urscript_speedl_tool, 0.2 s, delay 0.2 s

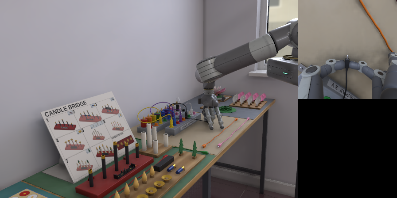R 331 563 1700, 0 100 -4, 18 -4 -98, 8, tips 0 -18 157, 30 118 162, 0 13 159, -30 119 162. Base. Camera 570, -1 23 97, 100 4 0

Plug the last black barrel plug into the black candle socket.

speedl(in_tool([0.006, -0.050, -0.148, -0.14, 0.21, -0.63]), a=5)
rq_move(255)
set_thumb([0.000, 0.000, 0.000])
set_index([0.000, -0.023, 0.012])
set_middle([0.000, 0.000, 0.000])
set_ring([0.000, -0.015, 0.009])
set_base([0.000, 0.000, 0.00])
